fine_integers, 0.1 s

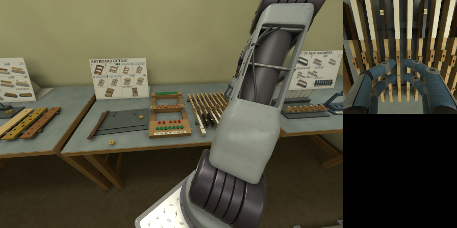R 580 -553 100, -1 1 -100, 48 88 0, 16, tips 18 -16 146, 18 16 147, -18 17 146, -18 -17 146. Base. Head -35 43. Camera 289 142 542, 60 -42 -68, -58 -82 0
57971,-55274,10018,-7734,-30333,-112,1647,1842,-1647,14643,1842,1600,14650,-1842,1657,14630,-1842,-1683,14619,0,0,0,-6140,7424

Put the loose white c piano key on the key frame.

60894,-57469,7977,-7754,-30400,-46,1681,1842,-1644,14647,1842,1546,14615,-1842,1690,14641,-1842,-1693,14614,5,1,2,-6137,7425
